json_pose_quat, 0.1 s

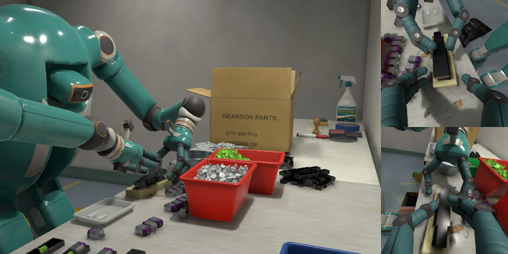R 365 24 57, 15 84 -53, 98 -4 21, 21, tips 0 -21 145, 12 13 145, -12 22 147. L 372 80 25, -12 -67 -74, -95 30 -12, 65, tips 0 42 146, 12 -40 147, -12 -40 147. Camera 816 -807 316, -37 91 -16, 93 38 0
{"right": {"position": [0.365, 0.024, 0.057], "rotation": [0.263, -0.596, -0.639, -0.409], "gripper": 0.021, "thumb": [0.000, -0.021, 0.145], "index": [0.012, 0.013, 0.145], "middle": [-0.012, 0.022, 0.147]}, "left": {"position": [0.372, 0.080, 0.025], "rotation": [0.258, 0.532, -0.765, 0.256], "gripper": 0.065, "thumb": [0.000, 0.042, 0.146], "index": [0.012, -0.040, 0.147], "middle": [-0.012, -0.040, 0.147]}}

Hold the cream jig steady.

{"right": {"position": [0.378, 0.021, 0.063], "rotation": [0.251, -0.617, -0.640, -0.383], "gripper": 0.061, "thumb": [0.000, -0.042, 0.146], "index": [0.012, 0.040, 0.147], "middle": [-0.012, 0.042, 0.147]}, "left": {"position": [0.371, 0.079, 0.023], "gripper": 0.043, "thumb": [0.000, 0.030, 0.146], "index": [0.012, -0.028, 0.147], "middle": [-0.012, -0.028, 0.147]}}
